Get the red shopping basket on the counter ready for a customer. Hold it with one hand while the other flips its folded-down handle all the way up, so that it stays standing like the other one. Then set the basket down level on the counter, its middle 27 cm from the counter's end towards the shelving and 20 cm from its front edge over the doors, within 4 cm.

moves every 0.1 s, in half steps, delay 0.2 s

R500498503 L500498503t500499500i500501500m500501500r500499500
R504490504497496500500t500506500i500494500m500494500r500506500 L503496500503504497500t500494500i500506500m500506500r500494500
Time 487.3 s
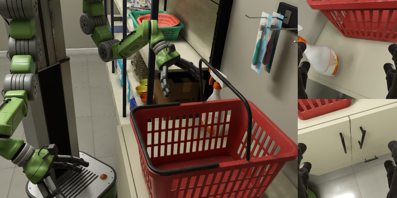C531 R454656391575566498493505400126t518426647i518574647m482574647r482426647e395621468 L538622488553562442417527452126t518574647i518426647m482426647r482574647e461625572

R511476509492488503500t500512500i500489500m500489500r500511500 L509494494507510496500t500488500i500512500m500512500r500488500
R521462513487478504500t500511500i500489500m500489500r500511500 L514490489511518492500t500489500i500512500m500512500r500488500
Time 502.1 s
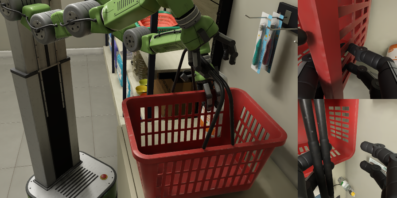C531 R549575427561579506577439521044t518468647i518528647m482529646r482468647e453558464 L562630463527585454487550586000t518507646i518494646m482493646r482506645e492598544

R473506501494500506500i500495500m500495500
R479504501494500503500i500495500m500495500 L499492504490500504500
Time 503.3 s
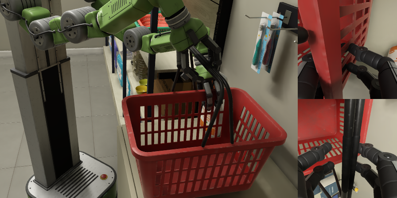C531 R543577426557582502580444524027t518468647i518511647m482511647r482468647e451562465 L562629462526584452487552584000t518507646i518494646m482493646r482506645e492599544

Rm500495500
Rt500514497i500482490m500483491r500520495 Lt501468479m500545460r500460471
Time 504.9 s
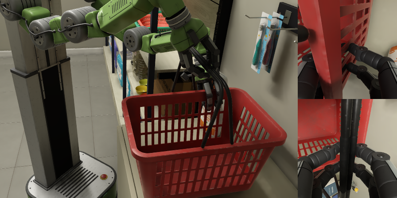C531 R543578426557582502580444524000t518489647i518504647m482504647r482489647e451562465 L562630462526584452487552584000t518507646i518494646m482492646r482506645e492599544

R499492504t500505500 L497496506t500496498i500506497m500506497r500495498
R504488504t500509496i500487493m500486493r500514493 Lt500501500i500499500m500499500r500501500
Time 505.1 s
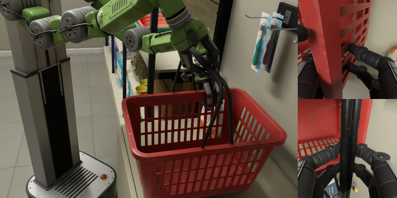C531 R543577426557582502580444524000t518491647i518505647m482505647r482492648e451562465 L563630462527584453487551585000t518507646i518494646m482492646r482506645e492599544

R507482504500500500500t500522487i500467479m500468479r500532479 Lt500501500i500499500m500499500r500501500
R508482506t500532477i500455462m500456463r500545463 L497498506t500500499i500498499m500499499r500501499
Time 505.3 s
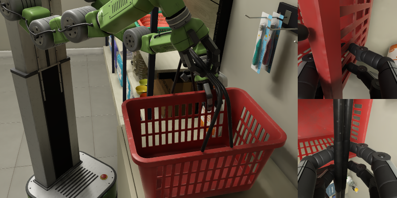C531 R544577425557582502580444524000t518492648i518505647m482506647r482492648e451561465 L563629462527584454487551585000t518509647i518493646m482492646r482507646e492599544

R506480506t500534475i500455460m500455460r500546461 L497496506t500501499i500498499m500498499r500501499
R503484506t500533476m500456461r500545462 L496494507t500506499i500491500m500492500r500507500
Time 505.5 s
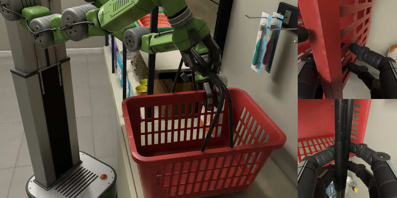C531 R545576425557582502580444524000t518493647i518502646m482503646r482493647e452559465 L563629462526584453487552584003t518511647i518492647m482490647r482509646e492599544

L496492507t500513499i500484500m500487500r500515500
R496488504 L496490507t500517500i500480500m500484500r500518501
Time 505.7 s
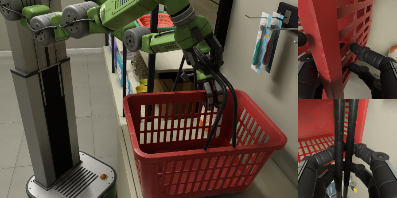C531 R546575425557582502580444524000t518493646i518502646m482502646r482493646e453557465 L563629463526584452487553584005t518512646i518490646m482489646r482510645e492599545

Rm500458463r500544463 L497486506t500517500i500481500m500482500r500519501
L496480507t500514501i500484501m500484501r500516501
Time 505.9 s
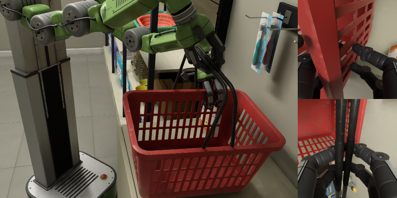C531 R546575425557582502580444524000t518493646i518502646m482500644r482494646e453557465 L562628463526583452487553584030t518523646i518478646m482479646r482521646e492599545

L494474508
Rr500545462 L496466510i500495500m500494500
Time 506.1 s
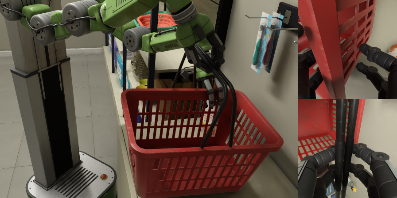C531 R546574425557582502580444524000t518493646i518502646m482500645r482494646e453556465 L562627463526584452487553584046t518531646i518469646m482471646r482530646e492598545

R494492506 L494460511
L491448514
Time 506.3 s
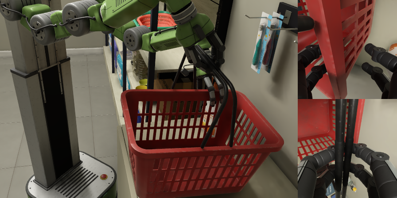C531 R546574425557582502580444524000t518493646i518502646m482501645r482493647e453557465 L562624464526583452487553584058t518537647i518463647m482464647r482536647e492597545

Rr500546461 L487438518
L482432524503500500500
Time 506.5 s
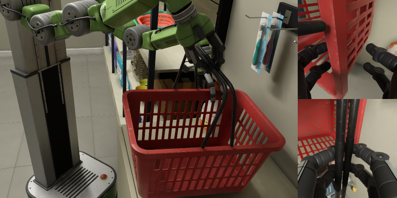C531 R546574425557582502579444524000t518493646i518502646m482501645r482493647e453556465 L562620464526583452487553584059t518537647i518462647m482463647r482537647e493596545

Rr500547460 L474432531506498500500
L464434538510496499500
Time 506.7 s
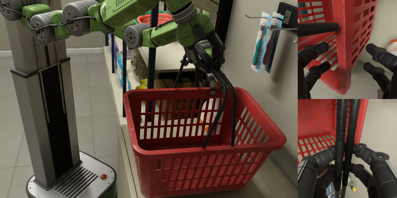C531 R546574425557582502579444524000t518493646i518502646m482501645r482492647e453556465 L561613466526583452487553584059t518537647i518462646m482462647r482537647e493594545

L455440545513494499500
L446452553513494499500
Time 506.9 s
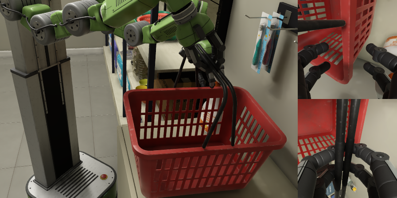C531 R546574425557582502579444524000t518493646i518502646m482501645r482492647e453556465 L558607469527584454486551585059t518537647i518462646m482462647r482537647e492592545

L439464561513496499500
L433476563511496500500
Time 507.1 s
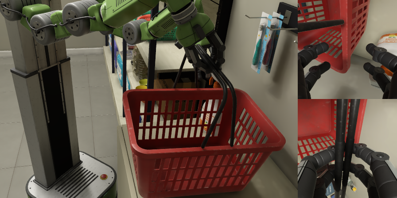C531 R546574425557582502579444524000t518493646i518502646m482501645r482492647e453556465 L554601474529586458485547587059t518537647i518462646m482462647r482537647e489591546

L430486566510496501500
L430494569507498501500
